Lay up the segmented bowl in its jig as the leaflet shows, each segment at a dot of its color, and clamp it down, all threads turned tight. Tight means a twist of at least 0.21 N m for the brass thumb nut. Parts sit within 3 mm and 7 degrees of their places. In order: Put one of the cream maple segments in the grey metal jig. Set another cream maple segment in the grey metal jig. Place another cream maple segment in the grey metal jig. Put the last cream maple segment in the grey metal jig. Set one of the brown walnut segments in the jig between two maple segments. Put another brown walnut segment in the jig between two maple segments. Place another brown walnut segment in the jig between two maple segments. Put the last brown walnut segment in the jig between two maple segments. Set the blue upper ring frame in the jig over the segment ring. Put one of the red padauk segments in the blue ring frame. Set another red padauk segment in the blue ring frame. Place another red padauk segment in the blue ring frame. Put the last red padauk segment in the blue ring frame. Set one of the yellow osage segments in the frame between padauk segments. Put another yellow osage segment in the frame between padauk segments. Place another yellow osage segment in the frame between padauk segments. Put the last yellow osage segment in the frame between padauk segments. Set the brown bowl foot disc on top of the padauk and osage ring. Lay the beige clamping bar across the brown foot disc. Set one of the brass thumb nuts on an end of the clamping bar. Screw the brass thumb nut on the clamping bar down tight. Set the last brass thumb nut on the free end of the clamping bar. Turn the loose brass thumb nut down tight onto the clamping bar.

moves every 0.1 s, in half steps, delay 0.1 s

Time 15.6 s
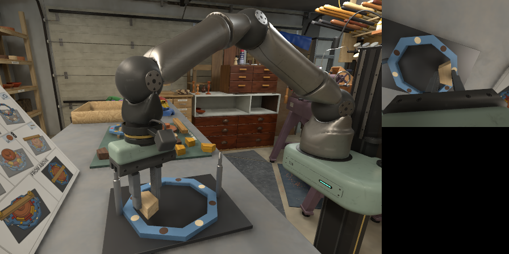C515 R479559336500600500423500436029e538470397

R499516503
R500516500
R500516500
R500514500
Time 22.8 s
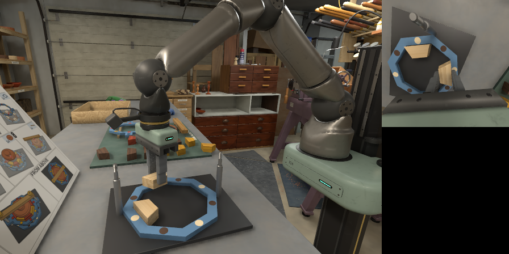C515 R481559357500600500436500577029e548457399

R502512504
R501516502
R500518500
R500516500
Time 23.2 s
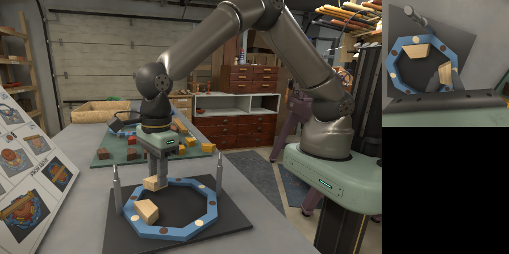C515 R481562358500600500436499577029e548457399

R500512500
R500510500
R500506500
hold
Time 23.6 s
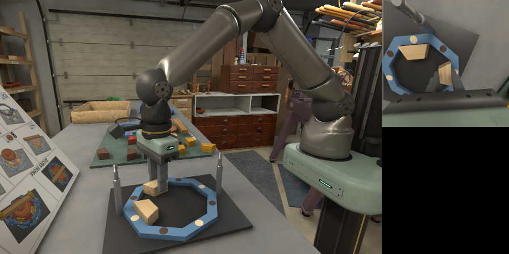C515 R481565357500600500436499577029e547458398

hold
R500500500500500500513
hold
hold
hold
